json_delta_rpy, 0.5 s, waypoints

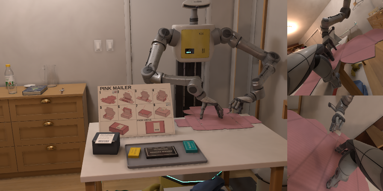R 568 5 15, 2 3 -100, -1 100 3, 104, tips 9 -11 132, 25 113 135, 7 116 135, -11 114 131. L 482 185 6, 18 -49 -85, -31 79 -52, 30, tips 15 -19 122, 16 -83 123, 7 -47 80, -11 -44 71. Base. Camera 2360 -526 633, -97 6 -25, 6 100 -2

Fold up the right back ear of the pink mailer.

{"right": {"position": {"x": -5.1, "y": -1.6, "z": -11.1}, "rotation": {"roll": -1.7, "pitch": 1.1, "yaw": 0.7}, "grip": 0.91, "thumb": {"thumb_x": 1.1, "thumb_y": 5.1, "thumb_z": 1.4}, "middle": {"middle_x": 4.6, "middle_y": -8.8, "middle_z": 2.9}, "ring": {"ring_x": -0.1, "ring_y": 0.7, "ring_z": -0.1}}, "left": {"position": {"x": 12.2, "y": -31.6, "z": 1.7}, "rotation": {"roll": -0.2, "pitch": -0.4, "yaw": 0.5}, "grip": 0.29, "thumb": {"thumb_x": -0.1, "thumb_y": -0.2, "thumb_z": -0.2}, "index": {"index_x": -0.1, "index_y": 0.0, "index_z": -0.6}, "middle": {"middle_x": 0.1, "middle_y": 0.0, "middle_z": -0.1}, "ring": {"ring_x": 0.0, "ring_y": 0.0, "ring_z": 0.1}}, "base": {"forward": 0.0, "left": 0.1, "turn_left": 0.0}}
